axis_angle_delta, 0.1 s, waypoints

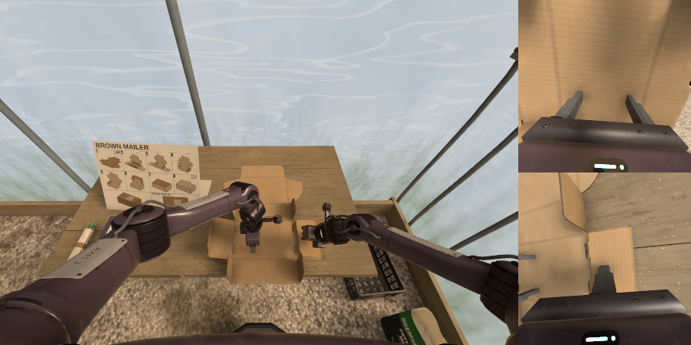R 474 -183 843, 32 24 -92, 1 -97 -25, 0. L 470 22 829, 0 1 -100, -100 -1 0, 80. Base. Head 0 49. Camera 128 0 1625, 65 0 -76, 0 -100 0

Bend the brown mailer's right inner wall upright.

right position: 0.1 -2.0 7.1; rotation: -0.65 0.76 0.02 0.7; gripper: 0.0
left position: 0.0 0.0 -1.0; rotation: -0.72 -0.35 0.60 0.3
base: 0.0 0.0 0.0
head: -0.2 0.0
